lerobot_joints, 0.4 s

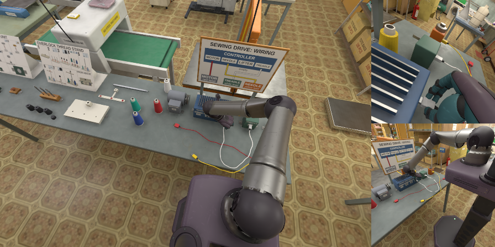R joints 13 92 49 78 75 -83 -11, 571 46 59, 19 -2 -98, -5 -100 1, 12, tips 16 32 124, 24 59 126, 7 60 125, -11 43 56, -22 41 51. Torso joints 881. Base. Camera 9 170 950, 49 12 -86, 23 -97 0
{"j1.pos": 12.5, "j2.pos": 91.7, "j3.pos": 49.1, "j4.pos": 78.2, "j5.pos": 75.1, "j6.pos": -82.7, "j7.pos": -10.5, "grip.pos": 13, "thumb_x.pos": 15.6, "thumb_y.pos": 32.3, "thumb_z.pos": 123.8, "index_x.pos": 24.3, "index_y.pos": 59.1, "index_z.pos": 125.5, "middle_x.pos": 6.8, "middle_y.pos": 60.0, "middle_z.pos": 124.7, "ring_x.pos": -10.6, "ring_y.pos": 42.8, "ring_z.pos": 55.7, "little_x.pos": -22.0, "little_y.pos": 41.4, "little_z.pos": 50.8, "t1.pos": 881.2, "forward.pos": 0.0, "left.pos": 0.0, "turn_left.pos": 0.0}

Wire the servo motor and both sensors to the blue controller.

{"j1.pos": 11.7, "j2.pos": 92.0, "j3.pos": 49.2, "j4.pos": 75.5, "j5.pos": 75.3, "j6.pos": -82.2, "j7.pos": -12.5, "grip.pos": 0, "thumb_x.pos": 19.2, "thumb_y.pos": 57.4, "thumb_z.pos": 113.8, "index_x.pos": 21.3, "index_y.pos": 44.2, "index_z.pos": 119.7, "middle_x.pos": 5.8, "middle_y.pos": 48.9, "middle_z.pos": 119.6, "ring_x.pos": -10.8, "ring_y.pos": 43.0, "ring_z.pos": 55.3, "little_x.pos": -21.3, "little_y.pos": 40.6, "little_z.pos": 51.5, "t1.pos": 881.2, "forward.pos": 0.0, "left.pos": 0.0, "turn_left.pos": 0.0}
